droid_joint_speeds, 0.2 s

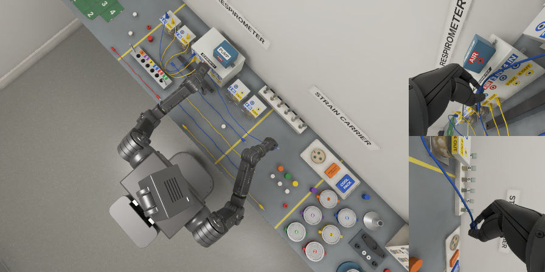R joints 15 18 -28 105 -21 -67 -7, 566 -205 183, 38 -63 -68, 89 45 8, 3, tips 13 28 105, 13 50 106, 6 38 53, -8 36 47, -18 35 43. L joints 16 24 -6 100 -4 -68 12, 581 359 197, 18 36 -91, -97 -10 -23, 4, tips 13 -28 104, 13 -51 106, 5 -37 55, -9 -35 49, -18 -35 44. Torso joints 858. Base. Camera 218 -38 1428, 9 10 -99, 73 -68 0

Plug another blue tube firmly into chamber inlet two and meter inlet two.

[0.00, 0.00, 0.00, 0.00, 0.00, 0.00, 0.00, 1.00, 0.000, 0.000, 0.000, 0.000, 0.000, 0.000, 0.000, 0.000, 0.000, 0.000, 0.000, 0.000, 0.000, 0.000, 0.000, 0.00, 0.00, 0.00, 0.00, 0.00, 0.00, 0.00, 1.00, 0.000, 0.000, 0.000, 0.000, 0.000, 0.000, 0.000, 0.000, 0.000, 0.000, 0.000, 0.000, 0.000, 0.000, 0.000, 0.000, 0.000, 0.000, 0.00]
